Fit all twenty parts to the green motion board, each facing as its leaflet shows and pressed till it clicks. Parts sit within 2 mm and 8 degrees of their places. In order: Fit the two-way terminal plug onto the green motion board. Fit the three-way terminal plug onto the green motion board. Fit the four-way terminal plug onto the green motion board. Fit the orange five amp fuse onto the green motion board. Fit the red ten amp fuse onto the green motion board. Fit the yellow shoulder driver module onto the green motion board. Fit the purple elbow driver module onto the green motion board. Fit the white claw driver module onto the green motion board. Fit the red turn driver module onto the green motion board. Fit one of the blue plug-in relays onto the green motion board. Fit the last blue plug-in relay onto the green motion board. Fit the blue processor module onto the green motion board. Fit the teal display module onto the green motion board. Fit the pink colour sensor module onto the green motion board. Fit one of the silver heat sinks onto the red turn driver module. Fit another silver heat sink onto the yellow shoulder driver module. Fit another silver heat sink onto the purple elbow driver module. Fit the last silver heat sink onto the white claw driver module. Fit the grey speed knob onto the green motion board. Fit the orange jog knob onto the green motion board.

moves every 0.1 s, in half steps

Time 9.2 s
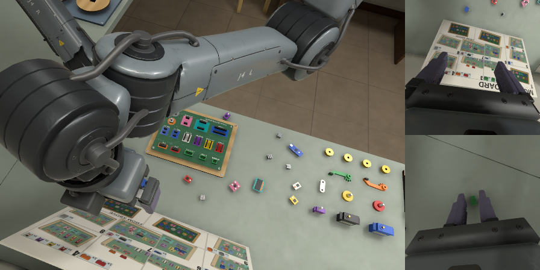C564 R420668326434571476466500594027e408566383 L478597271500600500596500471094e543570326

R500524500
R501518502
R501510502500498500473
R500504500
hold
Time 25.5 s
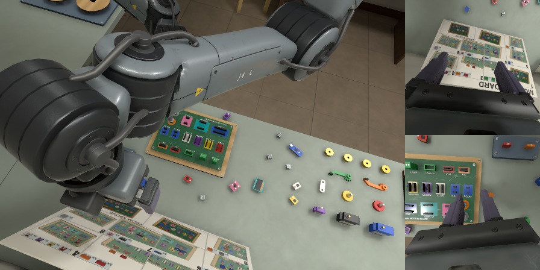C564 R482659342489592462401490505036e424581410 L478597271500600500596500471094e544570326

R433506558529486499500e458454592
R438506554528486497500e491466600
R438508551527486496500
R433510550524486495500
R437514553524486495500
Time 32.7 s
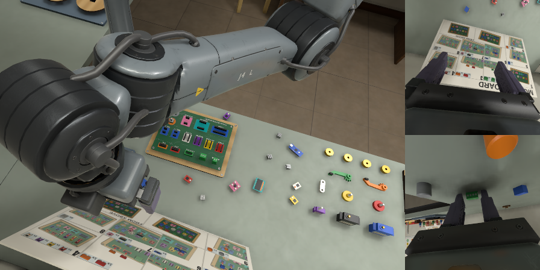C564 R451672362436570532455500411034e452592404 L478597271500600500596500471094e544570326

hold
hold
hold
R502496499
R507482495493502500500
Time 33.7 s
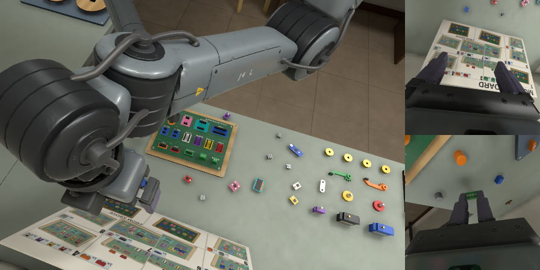C564 R464662351440580506441462429021e447591408 L478597271500600500596500471094e544570326

R568480444431530486500
R570484443430530481500
R571488444434532476500
R571492444435532471500
R571496444438532465500
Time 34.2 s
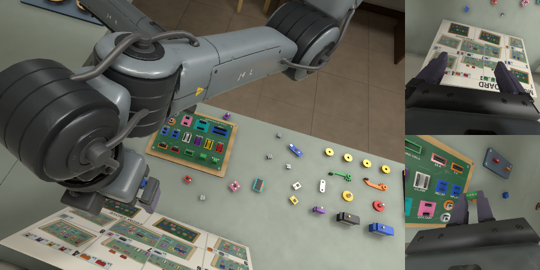C564 R484658336455583468416448483021e435585385 L478597271500600500596500471094e544570326

R570498443439532460500
R568504444444530456500
R562508446449528456500
R555512453457524457500
R546518462466518463500
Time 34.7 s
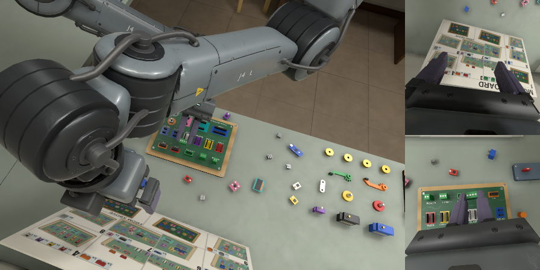C564 R501660322475574438404488524021e442569349 L478597271500600500596500471094e544570326

R531524475479510474500
R518526487488504484500
R507516495495502493500
hold
R500500500
hold
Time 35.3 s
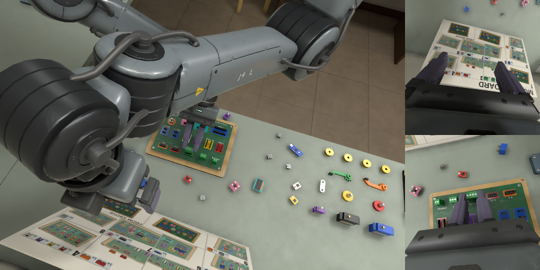C564 R505665319480571433404500528021e451566342 L478597271500600500596500471094e544570326

hold
R500506500496500501500
R499510498494500502500
R500508500496500501500
R500508500
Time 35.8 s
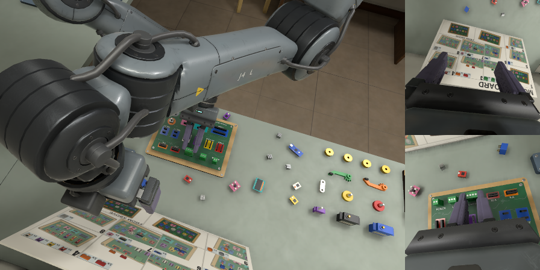C564 R505666319479569430404500528021e453566342 L478597271500600500596500471094e544570326

R498510501
R500510503
R500512503
R500514503
hold
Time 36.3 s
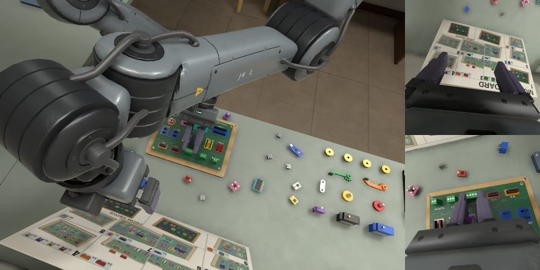C564 R505667319479567429404500529021e455567342 L478597271500600500596500471094e544570326

hold
R500514503
R500518503
R500516503
R500518503
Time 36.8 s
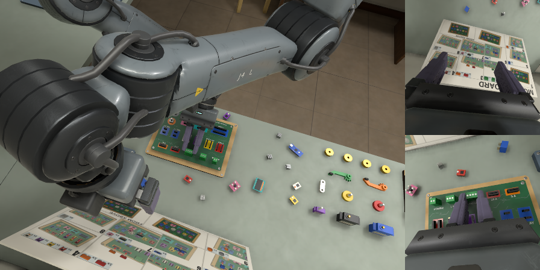C564 R505668319479567429404500529021e456567342 L478597270500600500596500471094e544570326

hold
hold
R500510500
R500504500
R500502500
hold
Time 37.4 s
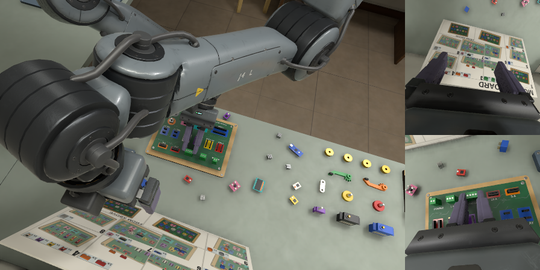C564 R505668319479568430404500528021e455567342 L478597271500600500596500471094e544570326

hold
R500502500500500500510
hold
hold
hold
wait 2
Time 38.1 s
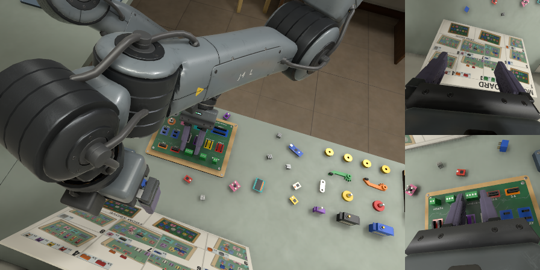C564 R505669319479568430404500529031e455567342 L478597271500600500596500471094e544570326

R502496499
R500478500
R493462500504500499500
R456464500517500496503
R418476499529500492500
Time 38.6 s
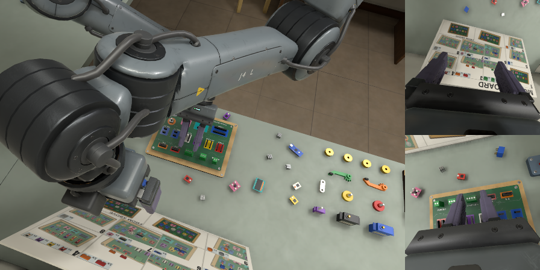C564 R501662319481573434404500528031e446563341 L478597271500600500596500471094e544570326

R394488500536500489500e365450525
R387498500542500487500e370448539
R384506502542500487500
R384510502542500487500
R386514503542500487500
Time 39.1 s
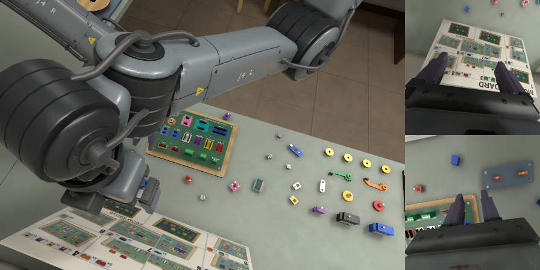C564 R470662319490594466404500528034e414549350 L478597271500600500596500471094e544570326

R391516502542500487500
R402518501537500490500
R421518500530500491500
R447518501523500494500
R465518503515500497500
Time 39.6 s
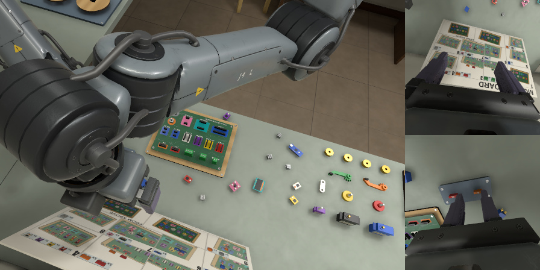C564 R446666320499600497404500528034e406542354 L478597271500600500596500471094e544570326

R484512502
hold
hold
hold
R500508500
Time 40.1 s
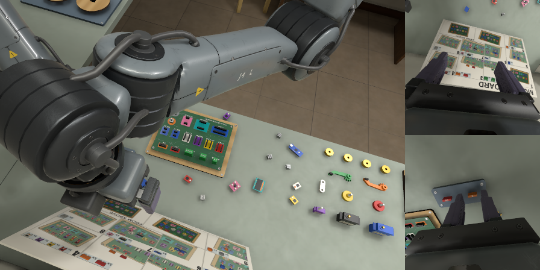C564 R444668320500600500404500528034e407543353 L478597271500600500596500471094e544570326

R500516500
R501516502
R500514500
R499510498
R502506499500500500466
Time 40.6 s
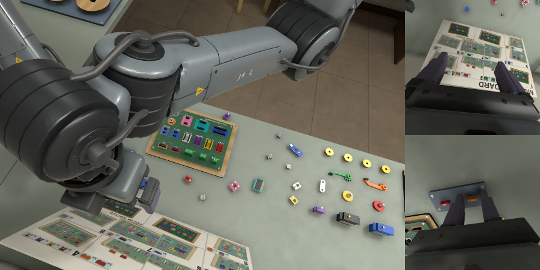C564 R444672320500600500404500528034e409545353 L478597271500600500596500471094e544570326

hold
hold
hold
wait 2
R501498502
R508482501
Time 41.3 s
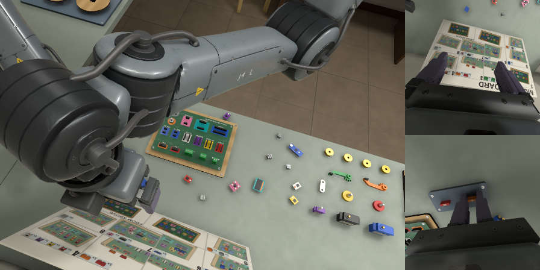C564 R444672320500600500404500528018e409545353 L478597271500600500596500471094e544570326

R524464503
R563460506e507486483
R593468507e528498467
R616478508e545516463
R620486510e557524459
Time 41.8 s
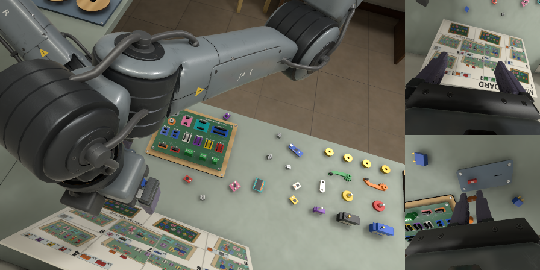C564 R463663321500600500404500528018e413544348 L478597271500600500596500471094e544570326

R609494511
R589502508
R561512506
R538518505
R518510502
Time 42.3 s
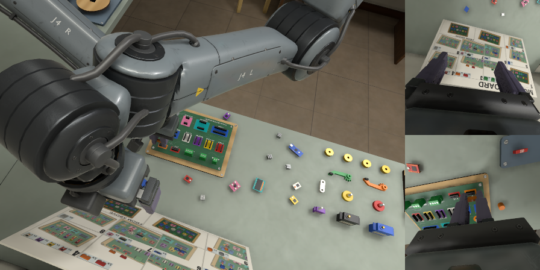C564 R485665324500600500404500528018e427551341 L478597271500600500596500471094e543570326

hold
hold
hold
R498506501
R498512501
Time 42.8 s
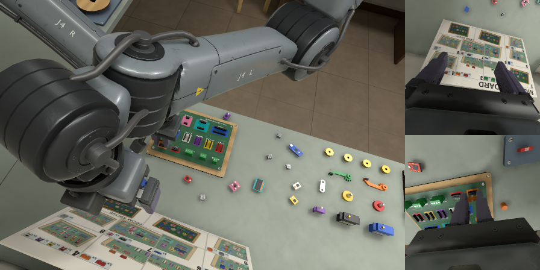C564 R485665324500600500404500528018e428552341 L478597271500600500596500471094e544570326

R498510501
R500508500
R500510500
R500510503
R500510503
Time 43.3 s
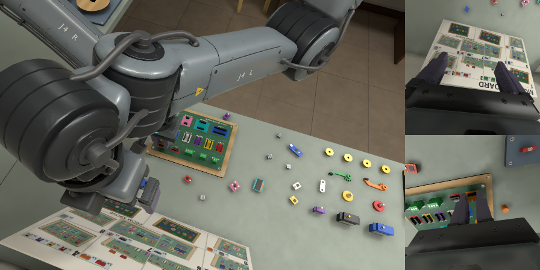C564 R485667324500600500404500528018e428553341 L478597271500600500596500471094e544570326

R500512503
hold
hold
R500512503
R500516503
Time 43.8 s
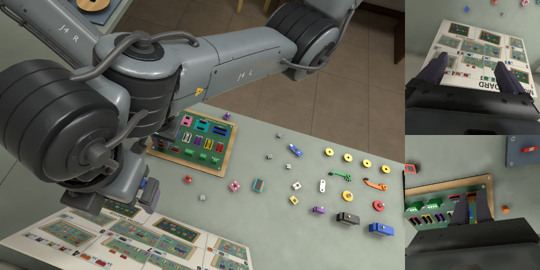C564 R485669324500600500404500528018e428553341 L478597271500600500596500471094e544570326

R500518503
R500516503
hold
R500514503
R500508503
R500500500
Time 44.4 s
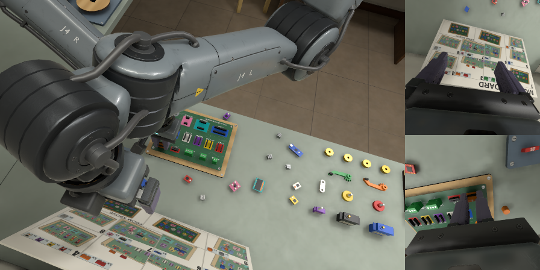C564 R485669324500600500404500528018e429553342 L478597271500600500596500471094e544570326

R500498500
hold
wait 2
R500498500500500500510
hold
hold
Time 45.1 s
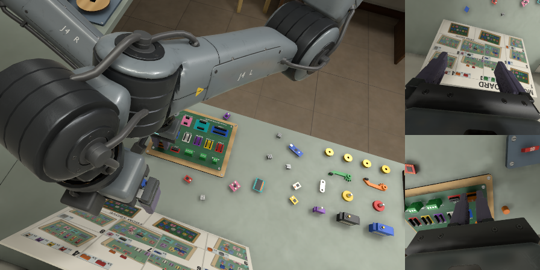C564 R485669324500600500404500528025e429553342 L478597271500600500596500471094e543570326

hold
R500498500 L503502500500500500460
R498484501 L517512503500496500460
R492468499500500500505 L536526506500490500460
R469466490 L560544511500484500460
